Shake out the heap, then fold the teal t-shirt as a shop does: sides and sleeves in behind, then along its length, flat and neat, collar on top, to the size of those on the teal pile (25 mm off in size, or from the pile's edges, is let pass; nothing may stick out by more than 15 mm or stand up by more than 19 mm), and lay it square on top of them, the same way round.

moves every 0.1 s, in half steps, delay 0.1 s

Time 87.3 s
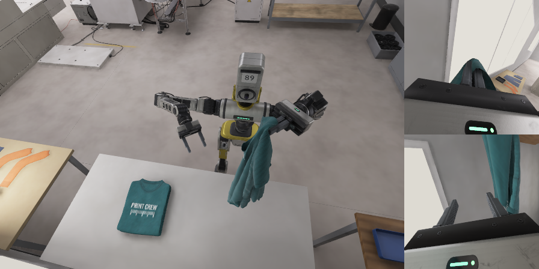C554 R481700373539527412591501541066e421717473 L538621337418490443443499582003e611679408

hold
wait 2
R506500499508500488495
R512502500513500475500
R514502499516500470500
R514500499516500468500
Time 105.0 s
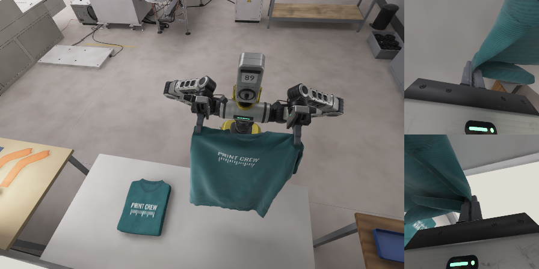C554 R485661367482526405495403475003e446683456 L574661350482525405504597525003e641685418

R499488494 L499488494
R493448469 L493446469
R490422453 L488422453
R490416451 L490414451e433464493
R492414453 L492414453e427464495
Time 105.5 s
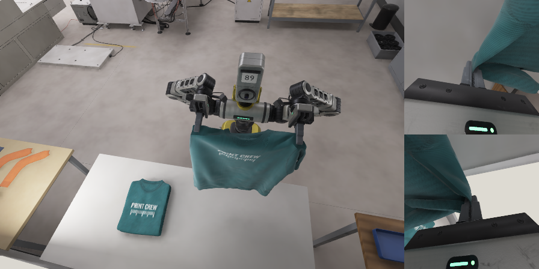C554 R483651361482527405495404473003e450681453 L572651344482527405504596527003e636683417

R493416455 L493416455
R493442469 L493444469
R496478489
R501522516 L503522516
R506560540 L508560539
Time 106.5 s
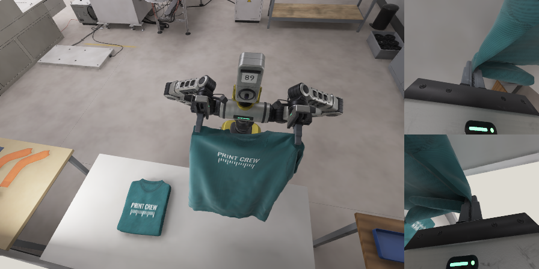C554 R485661367482525405495403475003e445684456 L574661350482525405504597525003e642686418

R502512508 L501512506
R498492488 L498492488
R496484478 L494484481
R495480477 L495480477e484488499
R497480478 L496480478
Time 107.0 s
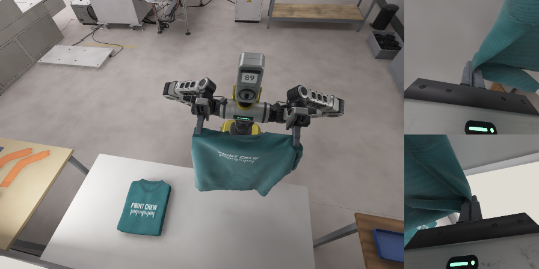C554 R484661365482526405495404474003e445684456 L573661348482526405504596526003e642686418

R497480478 L496480478
R496482480 L496482480
R498490488 L497490486
R499496496
hold
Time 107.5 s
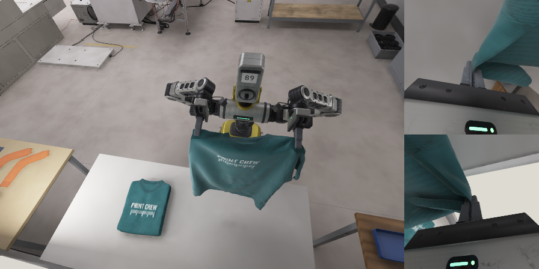C554 R483657361482526405495404474003e448683453 L572657344482526405504597526003e638684417

hold
hold
hold
hold
hold
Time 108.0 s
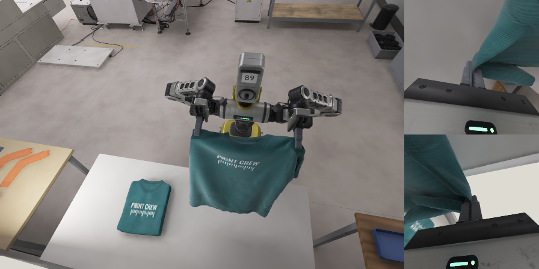C554 R483657361482526405495403474003e448683453 L572657344482526405504597526003e638684417

hold
E500501
E500516
E500540
E500561
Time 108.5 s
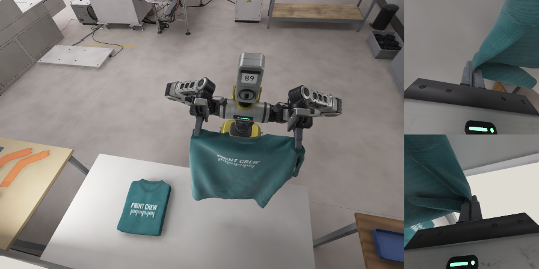C554 R483657361482526405495403474003e448683453 L572657344482526405504597526003e638684417

E500565
E500548
hold
hold
hold
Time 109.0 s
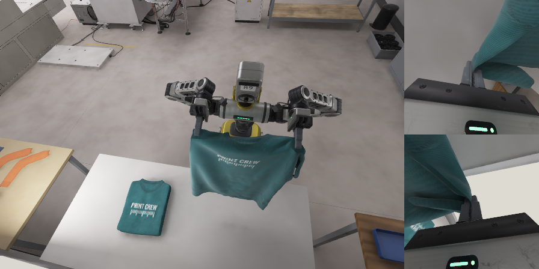C554 R483657361482526405495403474003e448683453 L572657344482526405504597526003e638684417

hold
hold
hold
hold
hold
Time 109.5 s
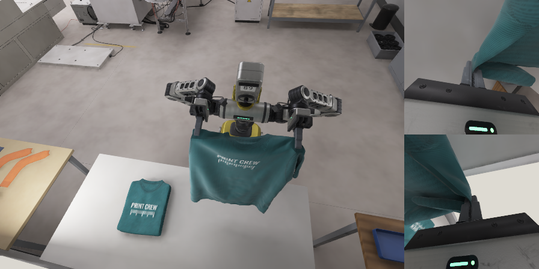C554 R483657361482526405495403474003e448683453 L572657344482526405504597526003e638684417

hold
hold
hold
hold
hold
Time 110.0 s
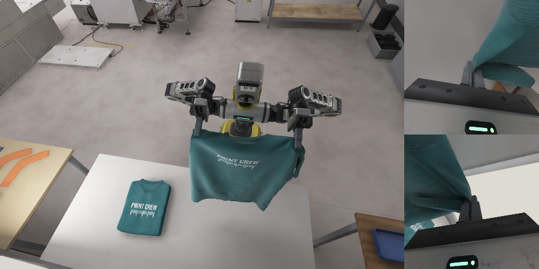C554 R483657361482526405495403474003e448683453 L572657344482526405504597526003e638684417

hold
hold
hold
hold
hold
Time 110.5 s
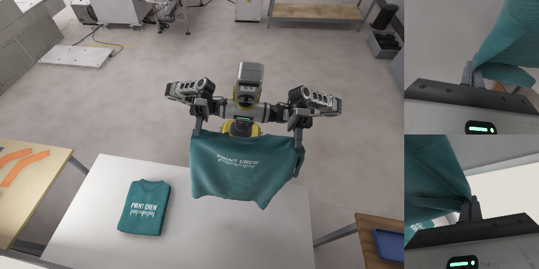C554 R483657361482526405495403474003e448683453 L572657344482526405504597526003e638684417

hold
hold
hold
hold
hold
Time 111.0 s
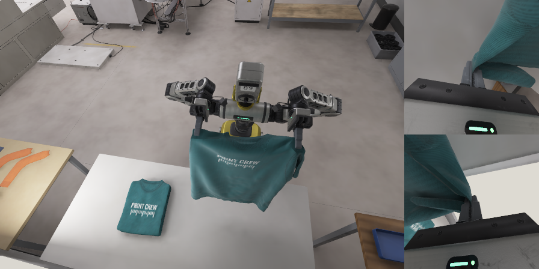C554 R483657361482526405495403474003e448683453 L572657344482526405504597526003e638684417

hold
hold
hold
hold
hold
